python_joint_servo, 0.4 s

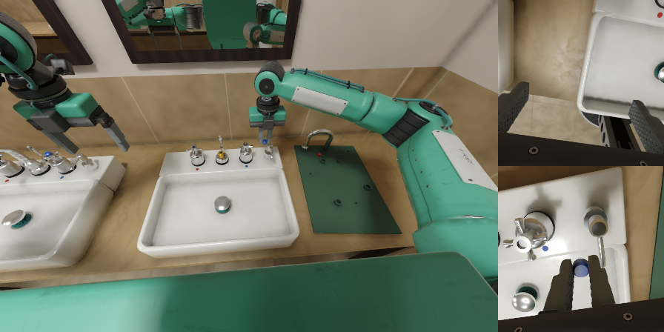R joints 85 29 -79 99 87 -100 69, 581 -97 225, -1 -1 -100, 0 -100 1, 17. L joints 102 68 -77 122 -73 108 -123, 446 333 351, 0 1 -100, 0 -100 -1, 110. Torso joints 643. Base. Camera 132 -5 628, 63 -5 -77, -8 -100 0
right.servo_j([1.491, 0.515, -1.381, 1.727, 1.523, -1.738, 1.200])
right.gripper.move(0.017)
left.servo_j([1.780, 1.187, -1.344, 2.121, -1.278, 1.887, -2.153])
left.gripper.move(0.110)
torso.move(0.643)
base.move(0.000, 0.000, 0.000)

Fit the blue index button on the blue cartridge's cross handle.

right.servo_j([1.499, 0.341, -1.407, 1.557, 1.495, -1.712, 1.203])
right.gripper.move(0.000)
left.servo_j([1.780, 1.186, -1.343, 2.123, -1.277, 1.886, -2.151])
